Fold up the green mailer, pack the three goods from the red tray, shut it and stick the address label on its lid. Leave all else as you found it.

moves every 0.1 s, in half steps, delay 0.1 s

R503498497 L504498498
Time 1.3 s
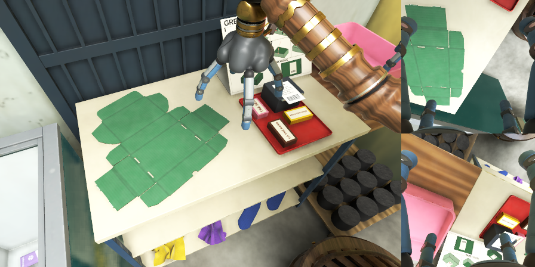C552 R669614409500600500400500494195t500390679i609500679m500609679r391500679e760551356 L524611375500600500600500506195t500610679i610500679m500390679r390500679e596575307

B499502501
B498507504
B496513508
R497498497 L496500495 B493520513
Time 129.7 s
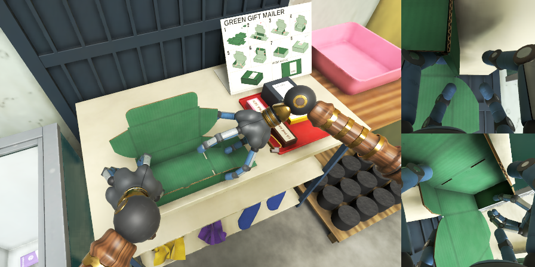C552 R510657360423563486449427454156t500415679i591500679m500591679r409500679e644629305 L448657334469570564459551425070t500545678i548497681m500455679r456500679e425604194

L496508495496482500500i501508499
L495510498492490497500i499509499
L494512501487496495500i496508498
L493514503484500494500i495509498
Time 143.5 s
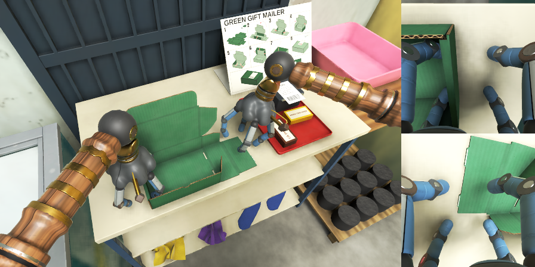C552 R532668381473595484404476517089t500446678i555500679m500555679r445500679e638603333 L448671334495600498463497407092t500555679i555502679m499443679r445500679e430587234

R457502483 Li508503503
R471504461504500498500 Li508502503m501496502
R490502450503502497500
R504498447499506494500e512510492 Lm502497502
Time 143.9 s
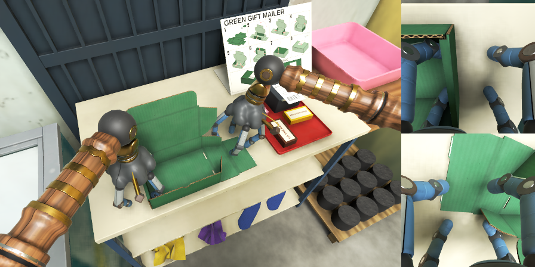C552 R525669378473595486404474511089t500446678i555500679m500554679r445500679e634603334 L448671334495600498463497407092t500555679i556502679m499443679r445500679e430587234

R508498446494512492500m501501500e506506495 Li508501502
R494500450495520489500t500502500 Li509499503m502497502
R476500454499528487500 Li509498503m502497502
R463500462504528485500 Li509497503m502498502
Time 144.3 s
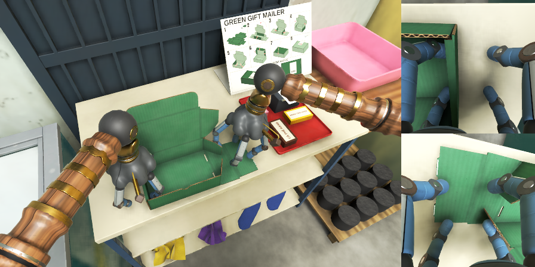C552 R525668366478597487405481523089t500445679i555500679m499554679r445500679e636605332 L448671334495600499462497407092t500555679i554504679m499443679r445500679e430587234

R453500471506522484500m502502499 Li509496503
R447496481507514486500 Li509495502m502499501
R447490489508506488500 Lm502500501
R462492498505502491500 Li509494502
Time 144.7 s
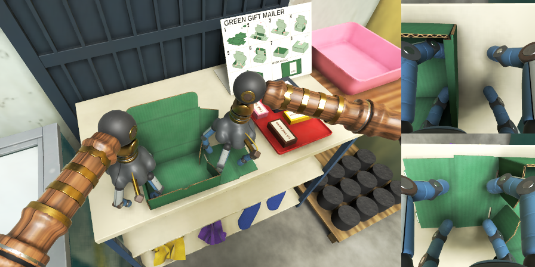C552 R516668361487599494408490537087t500445679i554499679m500552678r445500679e626605333 L448671334495600498462497407092t500555679i555504679m500443679r445500679e430587234

R480496505m502504501 Lm502501501
R493498508i502501500m500504501 Li508493502
R495500509m500504501 Li508493502m501502501
Rm499504501 Li508492502
